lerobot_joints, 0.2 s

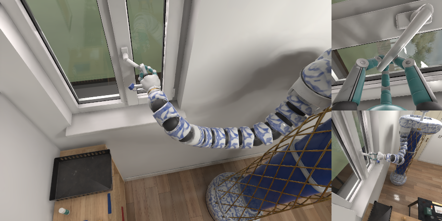R joints -25 20 19 20 -65 -31 82, 828 -487 1677, 14 -99 3, -64 -7 76, 0, tips 0 -12 147, 6 -1 142, -5 -2 143. Torso joints 886. Camera 891 204 2325, -15 -54 -83, -98 20 4
{"j1.pos": -24.5, "j2.pos": 19.5, "j3.pos": 19.4, "j4.pos": 19.6, "j5.pos": -65.1, "j6.pos": -30.7, "j7.pos": 81.7, "grip.pos": 0, "thumb_x.pos": 0.0, "thumb_y.pos": -11.6, "thumb_z.pos": 147.0, "index_x.pos": 5.6, "index_y.pos": -0.7, "index_z.pos": 142.1, "middle_x.pos": -4.6, "middle_y.pos": -1.7, "middle_z.pos": 142.5, "t1.pos": 885.9}

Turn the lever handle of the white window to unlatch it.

{"j1.pos": -26.9, "j2.pos": 19.7, "j3.pos": 21.7, "j4.pos": 20.0, "j5.pos": -63.7, "j6.pos": -31.3, "j7.pos": 67.2, "grip.pos": 14, "thumb_x.pos": 0.0, "thumb_y.pos": 14.8, "thumb_z.pos": 130.6, "index_x.pos": -15.4, "index_y.pos": -9.3, "index_z.pos": 126.0, "middle_x.pos": 18.1, "middle_y.pos": -10.7, "middle_z.pos": 124.5, "t1.pos": 886.5}
